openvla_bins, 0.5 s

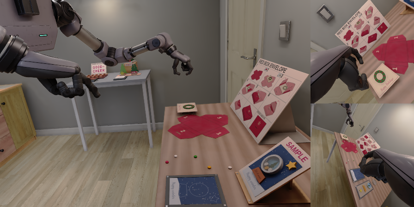R -177 8 452, 23 88 43, 73 -44 52, 0, tips 33 78 95, 26 110 121, 5 40 64, -11 38 59, -27 36 55. L 155 -155 1151, 10 94 33, -94 -2 34, 17, tips 16 -24 109, 23 -69 110, 5 -44 74, -11 -40 66, -27 -38 60. Base. Camera 456, -10 -94 -33

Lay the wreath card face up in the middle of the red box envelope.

132 162 140 128 128 128 0 128 128 128 128 128 128 128 128 128 128 128 128 128 128 128 132 162 140 128 128 128 46 128 128 128 128 128 128 128 128 128 128 128 128 128 128 128 128 128 128
